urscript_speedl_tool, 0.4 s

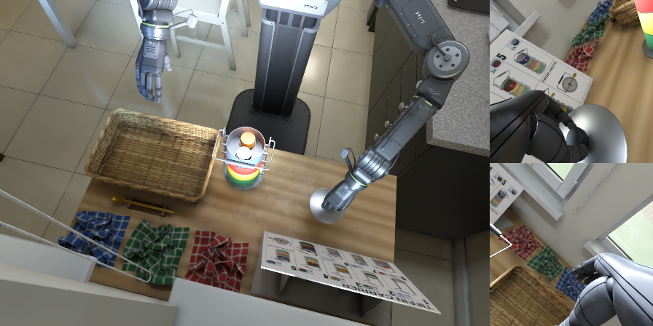R -177 672 528, 0 100 0, -22 0 -98, 81, tips 13 -10 103, 18 89 104, 3 90 105, -11 90 102, -24 88 86. L 297 956 312, 0 100 -1, 74 1 67, 12, tips 13 -21 104, 13 -55 105, 6 -38 53, -9 -35 47, -18 -35 43. Base. Camera 1069, 4 91 42, 100 -4 0

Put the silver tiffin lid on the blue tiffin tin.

speedl(in_tool([0.000, 0.000, 0.000, 0.00, 0.00, 0.00]), a=5) # right
rq_move(0) # right
set_thumb([0.000, 0.000, 0.000]) # right
set_index([0.000, 0.000, 0.000]) # right
set_middle([0.000, 0.000, 0.000]) # right
set_ring([0.000, 0.000, 0.000]) # right
set_little([0.000, 0.000, 0.000]) # right
speedl(in_tool([0.116, 0.006, -0.172, 0.00, 0.00, 0.00]), a=5) # left
rq_move(255) # left
set_thumb([0.000, 0.000, 0.000]) # left
set_index([0.000, 0.000, 0.000]) # left
set_middle([0.000, 0.000, 0.000]) # left
set_ring([0.000, 0.000, 0.000]) # left
set_little([0.000, 0.000, 0.000]) # left
set_base([0.000, 0.000, 0.000])
